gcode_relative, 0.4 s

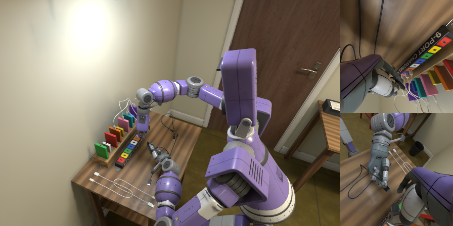R 539 -47 190, 9 -31 -95, -26 91 -32, 16, tips 17 25 106, 17 69 108, 7 43 74, -10 41 65. L 496 -21 128, 81 -53 23, -5 33 94, 0, tips 15 -50 121, 27 -60 127, 5 -39 118, -10 -44 55. Base. Camera 175 666 1049, 24 -71 -66, -92 -38 8

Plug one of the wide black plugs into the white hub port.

T1 G91 G1 X0.0 Y0.0 Z0.0 A0.0 B0.0 C0.0 S16.0
T2 G91 G1 X0.5 Y-1.7 Z5.4 A-1.7 B13.3 C18.6 S0.4
T2 M100 (thumb) 1.7 -6.8 -4.7
T2 M100 (index) -0.7 4.1 -2.3
T2 M100 (middle) -0.4 2.8 -2.5
